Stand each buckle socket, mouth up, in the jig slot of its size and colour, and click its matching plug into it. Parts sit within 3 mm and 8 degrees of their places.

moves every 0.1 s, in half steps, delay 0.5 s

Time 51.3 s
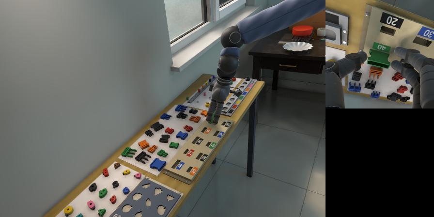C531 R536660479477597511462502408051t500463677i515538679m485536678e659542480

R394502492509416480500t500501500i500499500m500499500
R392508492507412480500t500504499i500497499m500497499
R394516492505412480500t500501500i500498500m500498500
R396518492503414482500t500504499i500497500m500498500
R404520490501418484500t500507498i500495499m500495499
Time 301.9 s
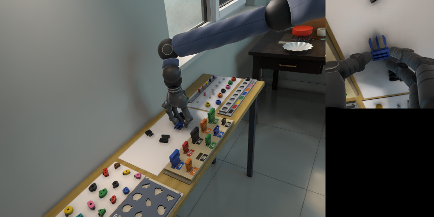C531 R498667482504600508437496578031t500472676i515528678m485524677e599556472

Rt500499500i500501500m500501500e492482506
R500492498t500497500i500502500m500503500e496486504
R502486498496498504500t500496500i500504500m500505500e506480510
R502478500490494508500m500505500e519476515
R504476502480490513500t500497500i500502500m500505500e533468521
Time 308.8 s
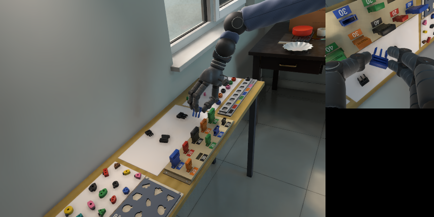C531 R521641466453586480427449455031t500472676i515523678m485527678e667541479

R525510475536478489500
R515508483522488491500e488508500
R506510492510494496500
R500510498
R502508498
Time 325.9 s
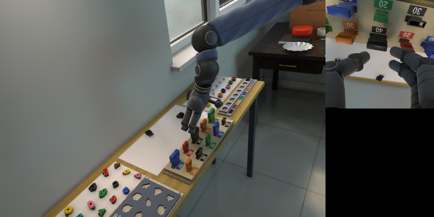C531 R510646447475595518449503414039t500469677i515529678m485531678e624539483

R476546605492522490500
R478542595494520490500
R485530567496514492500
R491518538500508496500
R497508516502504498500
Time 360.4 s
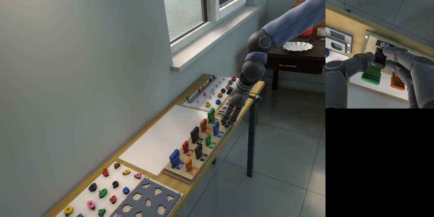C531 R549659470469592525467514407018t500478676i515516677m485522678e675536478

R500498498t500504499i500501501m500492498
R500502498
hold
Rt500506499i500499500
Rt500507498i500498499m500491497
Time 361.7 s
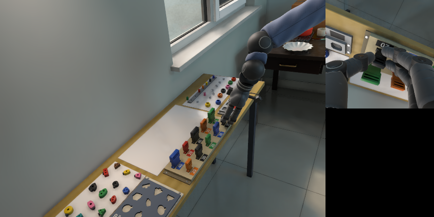C531 R549659470468592525467514407016t500479676i515512676m485522678e675536478

R500460498t500486500i500516500m500513499
R498438498t500479500i500525501m500520499
R488420494498502498500t500481500i500525501m500518500
R478414491494504494500t500489500m500511500
R461410487492506492500
R449410484490508490500
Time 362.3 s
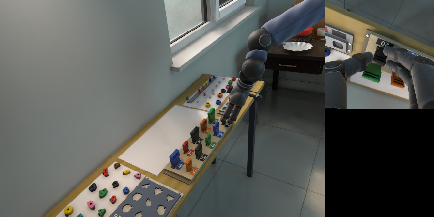C531 R549657470469592525467514407025t500474676i515518677m485525679e675536478

R443414480488510490500e417496521
R441420480488510488500
R443434480488510488500e409492517
R447456480488510490500e417480515
R459476484492508492500e432480511
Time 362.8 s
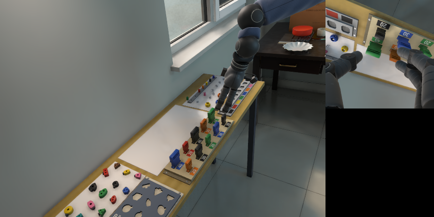C531 R543635468472594521465511407069t500453677i515545678m485545678e671531480

R474488489496504494500e454488506
R488496492498502496500e478494503
hold
hold
hold
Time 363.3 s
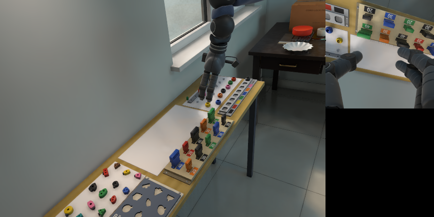C531 R529619464481597513457503410069t500453677i515545678m485545678e648529485

hold
hold
R498498494
hold
hold
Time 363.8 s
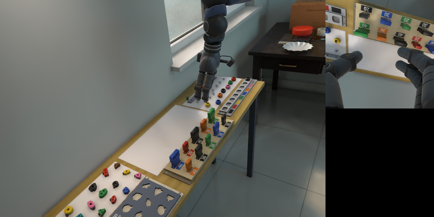C531 R527619463484598511456503410069t500453677i515545678m485545678e642527486

hold
hold
hold
hold
hold
hold
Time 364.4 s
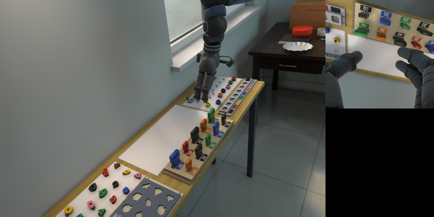C531 R526619462484598511456503410069t500453677i515545678m485545678e641527486

hold
hold
hold
hold
hold
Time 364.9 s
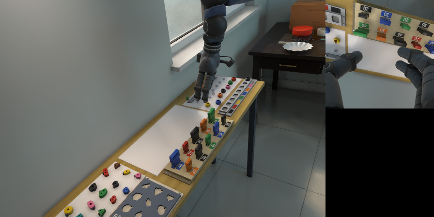C531 R526619462484598511456503410069t500453677i515545678m485545678e641527486

hold
hold
hold
hold
hold
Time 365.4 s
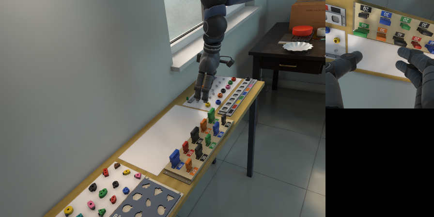C531 R526619462484598511456503410069t500453677i515545678m485545678e641527486

done
